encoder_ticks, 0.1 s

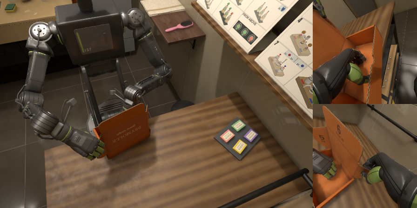R joints 58 24 -31 80 68 -81 -5, 583 -106 1000, -9 25 -96, 75 66 10, 0, tips 16 41 122, 21 55 124, 4 58 124, -13 60 122, -28 57 109. L joints 36 21 -50 105 37 -74 10, 455 6 837, -1 0 -100, -69 72 0, 53, tips 15 -15 124, 20 -84 125, 4 -81 125, -13 -83 122, -27 -85 110. Torso joints 418. Base. Camera 963 -26 1734, -55 23 -81, 35 93 3
2705,2324,1691,2959,2824,1127,1990,0,16,41,122,21,55,124,4,58,124,-13,60,122,-28,57,109,2463,2287,1484,3243,2470,1202,2162,53,15,-15,124,20,-84,125,4,-81,125,-13,-83,122,-27,-85,110,418,0,0,2048

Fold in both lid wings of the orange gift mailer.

2683,2339,1690,3020,2763,1138,2115,0,16,47,120,21,53,123,4,56,124,-12,58,121,-28,57,109,2458,2285,1472,3223,2469,1193,2159,54,15,-12,125,21,-83,125,4,-82,125,-13,-83,122,-27,-84,110,418,0,0,2048
